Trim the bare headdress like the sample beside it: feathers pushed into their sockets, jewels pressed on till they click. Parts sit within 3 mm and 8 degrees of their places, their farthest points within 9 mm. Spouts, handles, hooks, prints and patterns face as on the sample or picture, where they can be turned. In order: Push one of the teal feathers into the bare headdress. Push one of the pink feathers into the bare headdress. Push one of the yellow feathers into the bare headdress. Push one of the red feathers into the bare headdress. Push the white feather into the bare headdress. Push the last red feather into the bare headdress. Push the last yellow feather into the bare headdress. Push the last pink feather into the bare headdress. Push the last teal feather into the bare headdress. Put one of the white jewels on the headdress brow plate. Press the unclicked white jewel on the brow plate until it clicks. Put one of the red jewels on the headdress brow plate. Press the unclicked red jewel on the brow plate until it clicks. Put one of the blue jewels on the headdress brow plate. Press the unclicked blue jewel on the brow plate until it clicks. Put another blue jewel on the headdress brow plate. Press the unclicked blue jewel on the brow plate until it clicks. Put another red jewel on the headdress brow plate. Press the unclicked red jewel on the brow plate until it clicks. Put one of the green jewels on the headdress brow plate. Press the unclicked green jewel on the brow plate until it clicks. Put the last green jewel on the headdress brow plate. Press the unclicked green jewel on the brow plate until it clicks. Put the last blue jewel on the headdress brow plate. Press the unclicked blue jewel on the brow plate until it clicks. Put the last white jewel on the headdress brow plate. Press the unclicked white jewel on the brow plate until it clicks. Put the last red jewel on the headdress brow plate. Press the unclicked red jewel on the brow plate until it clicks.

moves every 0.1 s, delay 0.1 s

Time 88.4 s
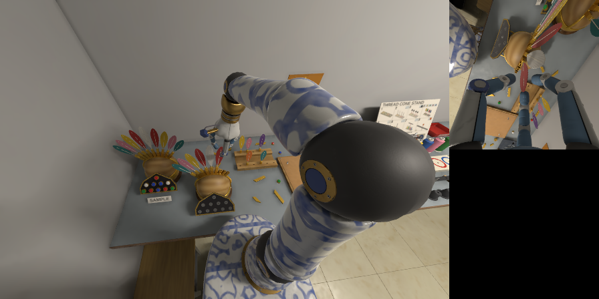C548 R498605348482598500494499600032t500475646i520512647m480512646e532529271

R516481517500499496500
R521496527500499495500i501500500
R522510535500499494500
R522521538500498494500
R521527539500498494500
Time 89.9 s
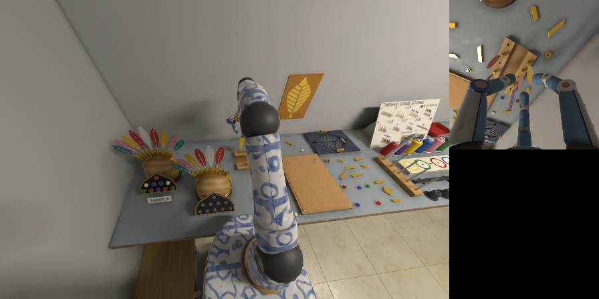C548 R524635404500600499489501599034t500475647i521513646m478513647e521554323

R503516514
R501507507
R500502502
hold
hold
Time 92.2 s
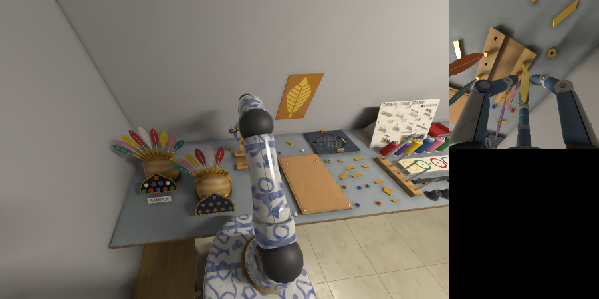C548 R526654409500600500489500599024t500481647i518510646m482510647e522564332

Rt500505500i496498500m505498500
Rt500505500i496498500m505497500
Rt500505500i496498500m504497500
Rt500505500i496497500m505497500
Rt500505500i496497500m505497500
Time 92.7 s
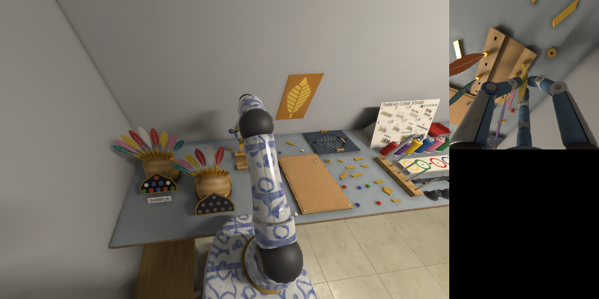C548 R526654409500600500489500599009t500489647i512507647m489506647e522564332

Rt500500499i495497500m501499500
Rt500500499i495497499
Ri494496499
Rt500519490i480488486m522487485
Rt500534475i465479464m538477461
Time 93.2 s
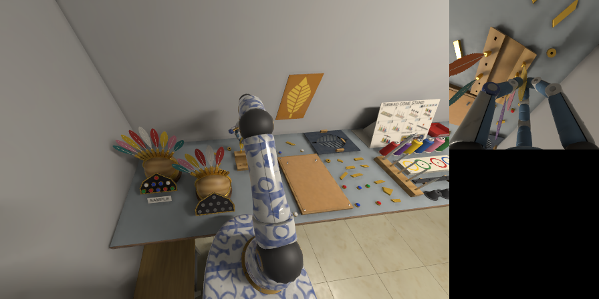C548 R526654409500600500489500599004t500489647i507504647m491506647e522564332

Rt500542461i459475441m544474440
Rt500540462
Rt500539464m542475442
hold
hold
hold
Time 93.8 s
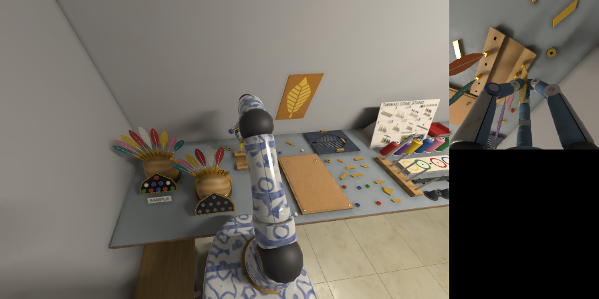C548 R526654409500600500489500599000t500493645i504504646m495504645e522564332

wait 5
R501497500
R501494500
R500488500
R500480498
R499473493500500501500
R496468486499500502500
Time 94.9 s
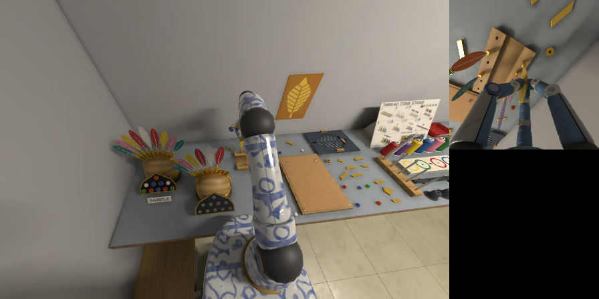C548 R526649409500600500489500599000t500493645i504504646m495504645e522562330

R493468476499500504500
R491470466499500506500
R490472460499500507500
R489472457499500508500
R489472457498500508500
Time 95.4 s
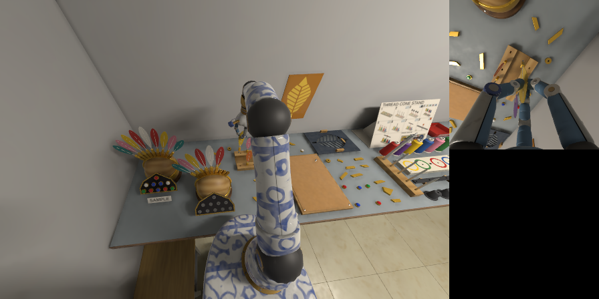C548 R522632394492600500489499599000t500493645i504504646m495504645e524547316

R489471457498500508500
R489471457499500507500
R489471457499500507500
R488471458498500508500
R488471459498500508500
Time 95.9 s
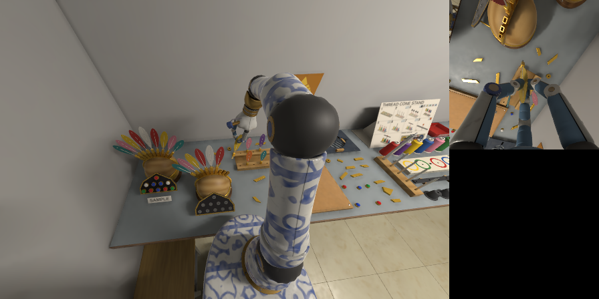C548 R516616370478598500489498599000t500493645i504504646m495504645e530533292

R489474463498500507500
R490479468498500506500
R493488478
R496494488499500502500
R498498496
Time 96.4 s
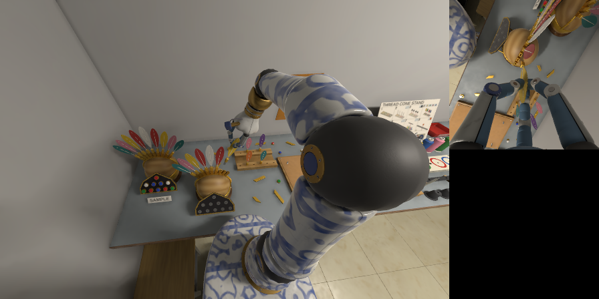C548 R510604352467594498490498599000t500493645i504504646m495504645e534529273

hold
hold
R498504499
R497508497500501501500
R495510496
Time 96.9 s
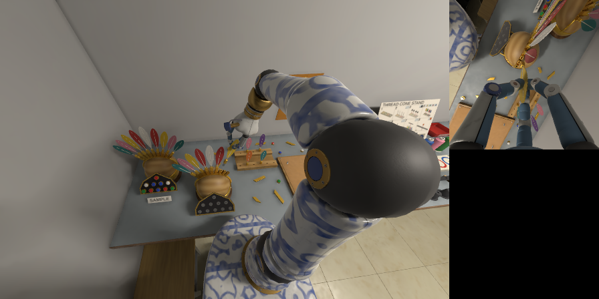C548 R509604351466594498490499599000t500493645i504504646m495504645e534529272

R495511496501501500500
R496511497
R497508499
R497508500
R497508500
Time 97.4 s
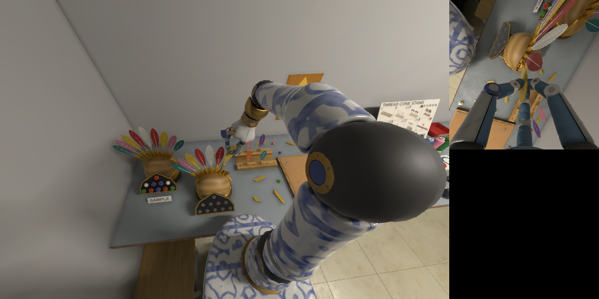C548 R507610349466594499492498600000t500493645i504504646m495504645e534529271

R497506499
R498504499
hold
R499503500
hold
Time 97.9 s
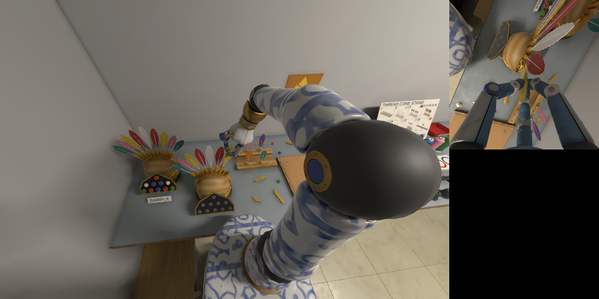C548 R506612349466594499492498600000t500493645i504504646m496504645e534529272

R499502500
hold
R498504500
R497507500
R495510500
R495511499
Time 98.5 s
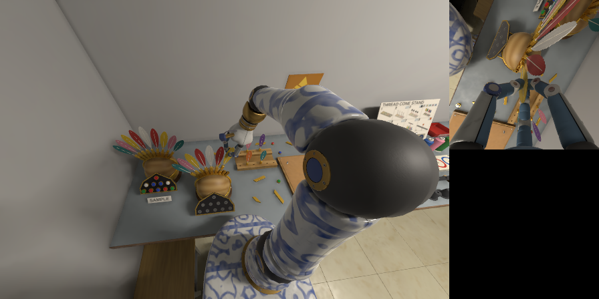C548 R505613349466594499492498600000t500493645i504504646m496504645e534529272

R496510499
R496508499
R497507500
hold
hold
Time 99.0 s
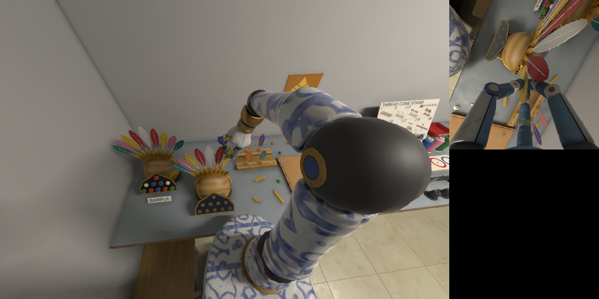C548 R504616349466594499492498600000t500494645i504504645m496505645e533529273

Ri459475443m541474443
Rt500531475i465478460m536477460
R497505500t500512494i485491490m515491490
R497504500t500499500i500500501m500500501
R497503500t500499500i501500500m499500500
R499501500t500498499i501500499m499500499
Rt500499499m499500498
R501498500t500495500i505502499m495502499
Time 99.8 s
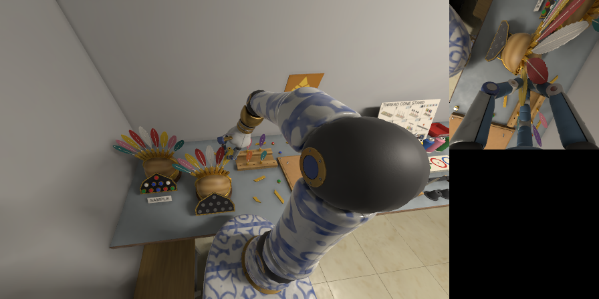C548 R504616349466594499492498600003t500490645i507506647m493507646e533529273

R501497500t500487501i510505500m489504501
R502494500t500484501i514507500m487506501
R505486500t500490501i510505501m490504501
R509477502
R515472508500500498500
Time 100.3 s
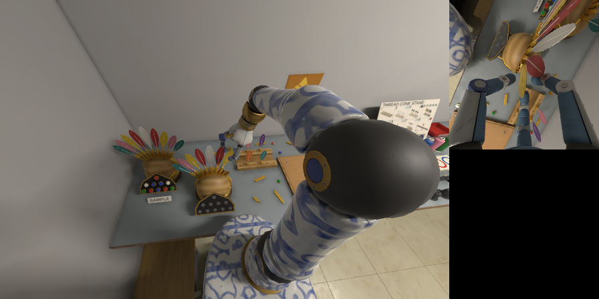C548 R506611349466594499492498600032t500475646i520512646m480512646e534529272

R519474514500500496500i501500500
R522488525500500493500i501500500
R524503535500499491500m499500500
R522516542500499490500
R520523543501500491500
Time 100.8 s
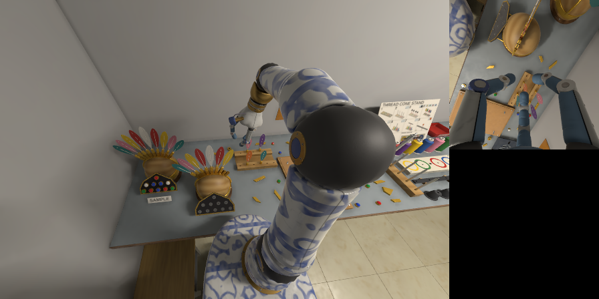C548 R518605362477597499490499600034t500474647i521512647m479512647e533530280

R518526543501500492500
R517528544501499493500e489518545
R515529545501500494500
R514530544502500494500
R514531544502500494500
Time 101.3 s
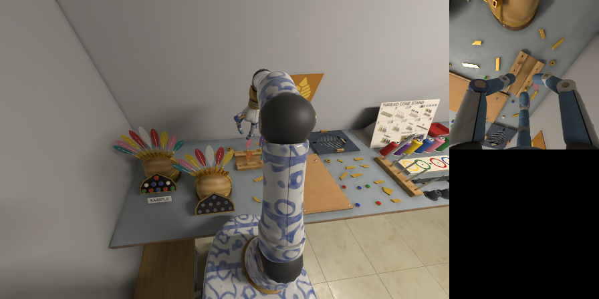C548 R528620386490599498490500599034t500474647i521512647m478512647e528539305

R513532543501499494500
R512533540501499495500
R510532535502500496500
R507524526502500497500
R504516517
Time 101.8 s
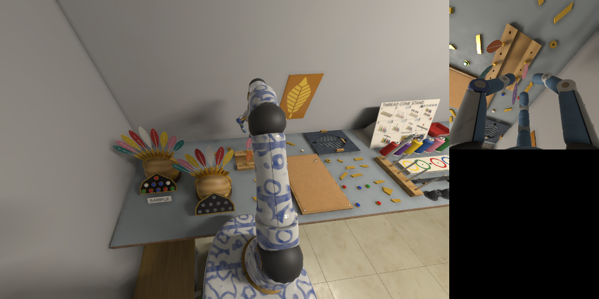C548 R535637407499600499489501599034t500474647i521512647m478512647e527557327

R502508508
hold
hold
hold
R500500500
R501502500
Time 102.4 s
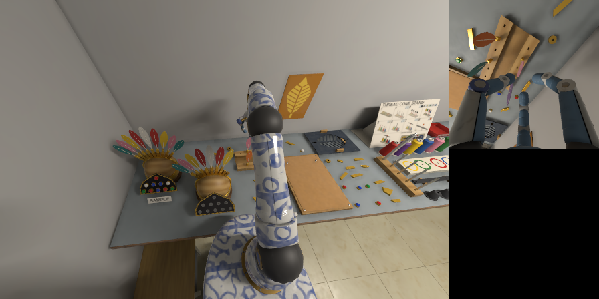C548 R535640411500600500489500599034t500474647i521512647m478512647e527562331

R501506500
R502512500
R503519501
R503523500
R502524499
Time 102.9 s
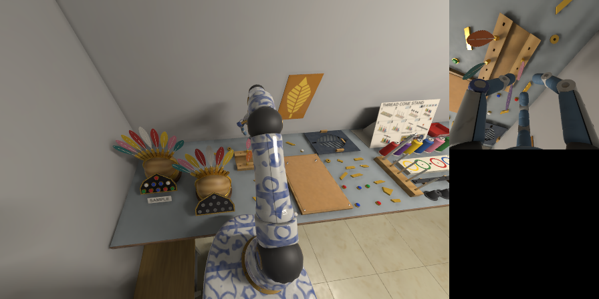C548 R536645411500600500489500599034t500474647i521512647m478512647e528563332

R501521499
R500517499
R500512499
R500506499
R500503499
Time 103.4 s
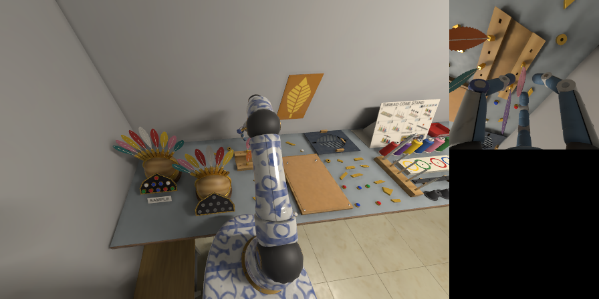C548 R537656410500600500489500599034t500474647i521512647m478512647e528566334

hold
hold
hold
Rt500505500i496497500m504498500
hold
Rt500505500i496498500m504498500
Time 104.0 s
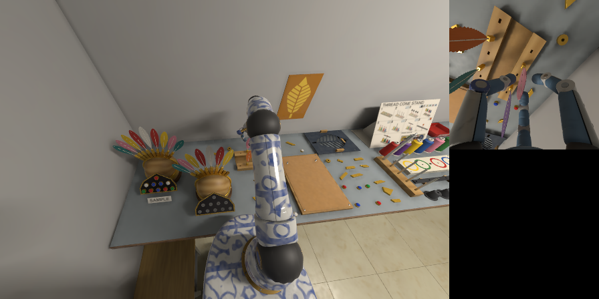C548 R537657410500600500489500599030t500477647i520511647m480511647e528566334

Rt500505500i495498500m504498500
Rt500505500i495498500m504498500
Rt500505500i496497500m504498500
Rt500505500i495497500m505497500
Rt500505500i495497500
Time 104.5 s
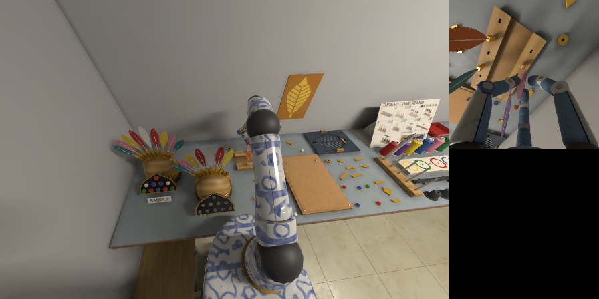C548 R537657410500600500489500599016t500485647i514508647m485508647e528566334

Rt500505500i495497500m505497500
Rt500505500i495497500m505497500
Rt500505500i495497500m505497500
Rt500500499i499499499m505497499
Rt500502499i498498499
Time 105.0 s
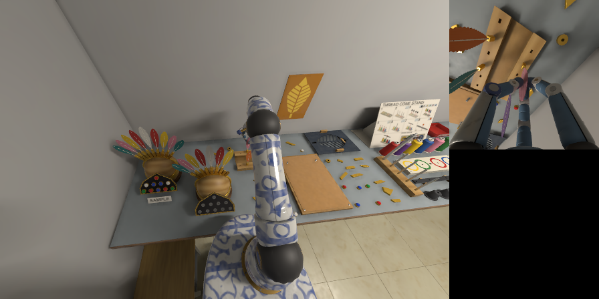C548 R537657410500600500489500599004t500490648i508505648m491506648e528566334

Rt500519489i478486483m521487484
Rt500534475i462477461m536478463
Rt500542461i456474440m542475442
Rt500540462m542475442
Rt500539464
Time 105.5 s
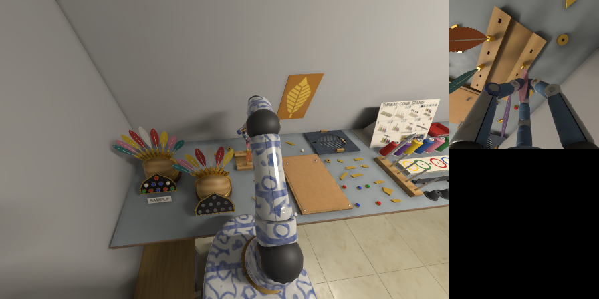C548 R537657410500600500489500599000t500493645i505504646m495504645e528566334

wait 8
R500499500
R500497500
R500491500
R501484499
R500477496
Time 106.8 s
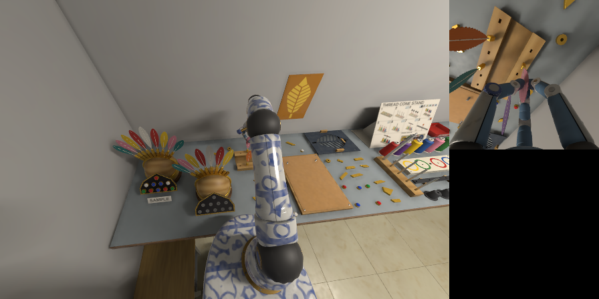C548 R537655410500600500489499599000t500493645i505504646m496504645e528565333

R497470491499500502500
R493467483499500506500
R490467475499500509500
R487468468498500512500
R486468465498500514500
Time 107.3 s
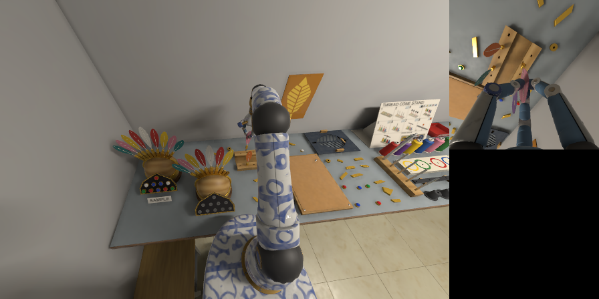C548 R534639403492600500489499599000t500493645i505504646m496504645e529555325

R485469462498500514500
R486471460498500513500
R487473458498500513500
R489476456498500512500
R491478455498500510500
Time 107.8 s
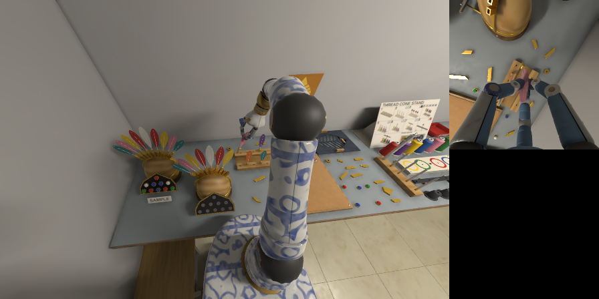C548 R525623382468595498490499599000t500493645i505504646m496504645e534539306

R492480453498500509500
R494484455499500508500
R494487459499500507500
R495492468498500506500
R497497481
